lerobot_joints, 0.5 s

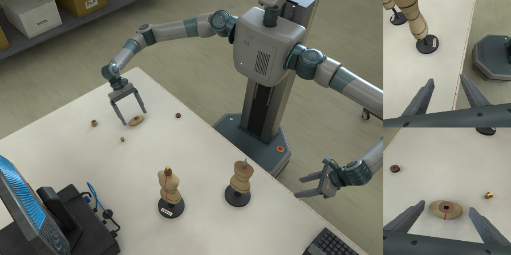R joints 49 61 -49 87 -75 76 -67, 610 -372 761, 9 60 -80, 99 -14 0, 114. L joints 80 88 -85 101 -59 72 -71, 487 488 853, 13 -54 -83, -97 -24 0, 67. Torso joints 585. Base. Camera 1288 579 2048, -49 -41 -77, -65 76 0
{"right_j1.pos": 48.8, "right_j2.pos": 61.4, "right_j3.pos": -49.3, "right_j4.pos": 86.9, "right_j5.pos": -74.7, "right_j6.pos": 75.9, "right_j7.pos": -67.2, "right_grip.pos": 89, "left_j1.pos": 80.1, "left_j2.pos": 88.4, "left_j3.pos": -84.7, "left_j4.pos": 100.6, "left_j5.pos": -59.1, "left_j6.pos": 71.8, "left_j7.pos": -70.6, "left_grip.pos": 53, "t1.pos": 585.1, "forward.pos": 0.0, "left.pos": 0.0, "turn_left.pos": 0.0}

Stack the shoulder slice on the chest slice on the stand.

{"right_j1.pos": 48.2, "right_j2.pos": 60.6, "right_j3.pos": -49.6, "right_j4.pos": 87.0, "right_j5.pos": -75.4, "right_j6.pos": 74.8, "right_j7.pos": -66.9, "right_grip.pos": 89, "left_j1.pos": 80.1, "left_j2.pos": 88.4, "left_j3.pos": -84.7, "left_j4.pos": 100.6, "left_j5.pos": -59.1, "left_j6.pos": 71.8, "left_j7.pos": -70.6, "left_grip.pos": 53, "t1.pos": 585.1, "forward.pos": 0.0, "left.pos": -0.2, "turn_left.pos": 0.0}
